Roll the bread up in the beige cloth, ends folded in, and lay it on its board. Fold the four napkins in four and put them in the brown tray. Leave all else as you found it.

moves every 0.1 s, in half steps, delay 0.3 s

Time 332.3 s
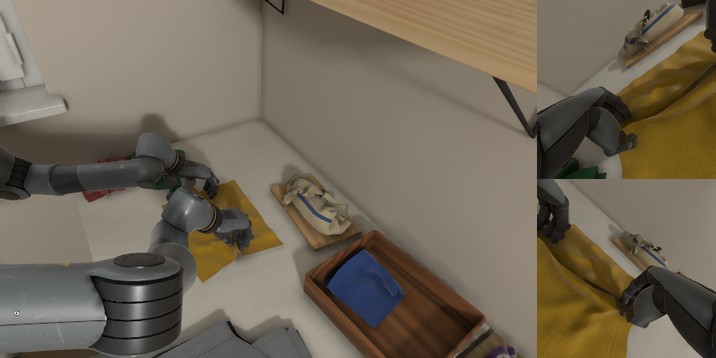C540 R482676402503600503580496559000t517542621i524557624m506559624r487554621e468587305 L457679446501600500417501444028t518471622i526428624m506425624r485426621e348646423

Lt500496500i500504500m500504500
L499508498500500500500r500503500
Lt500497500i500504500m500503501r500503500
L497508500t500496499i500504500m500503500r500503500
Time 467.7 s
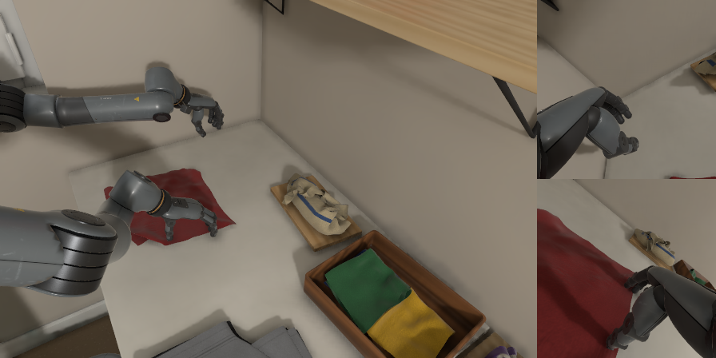C540 R454679414501600501591498541089t517493623i528599625m506599625r483599621e442590323 L460647488510599510432514428036t517479623i526427625m506427625r485426621e355604434

R527504469500498500500t500503501
R529504468500498500500t499503500
R529506468500498500500
R529506468500496500500m500499500
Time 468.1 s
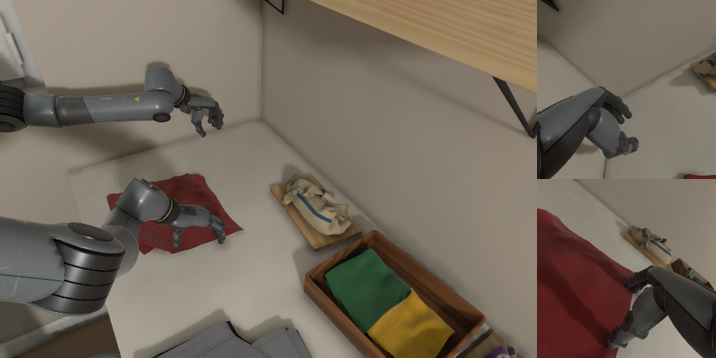C540 R460679407501600501590499543089t517494624i528599625m506599625r483599621e447589317 L460647488510599510432514428036t517479623i526427625m506427625r485426621e355604434

R530504470
R530504470498498501500
R530504470500498500500
R529504468500498500500
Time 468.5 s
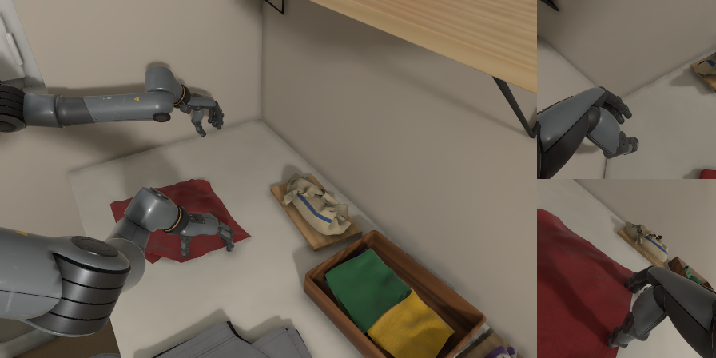C540 R465679401501600501589499545087t517495623i528599625m506599625r483599621e450588311 L460647488510599510432514428036t517479623i526427625m506427625r485426621e355604435

R527504469t500500501
R530504470500498500500m500501501
R530504470500496500500m500501500
R529504468
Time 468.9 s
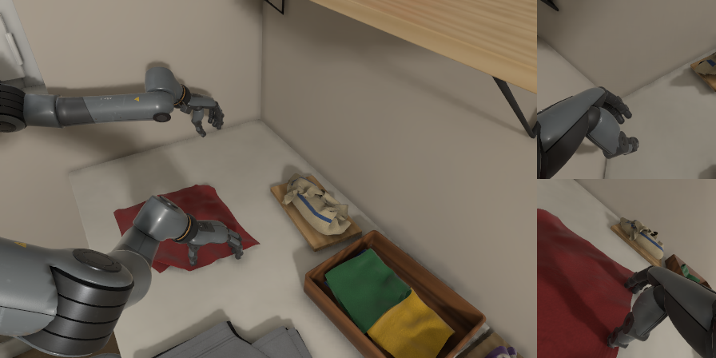C540 R471679395501600501588499547086t516496623i528599625m506598625r483599621e453586305 L461647488510599510432514428036t517479623i526427625m506427625r485426621e355604435

R527504469500498500500t500502501i500499501m500499500r500496500
R527504472500496500500t500506501i500496501m500498500r500495500
R518504481t500510502i500494501m500497500
Rt500510502i500495500
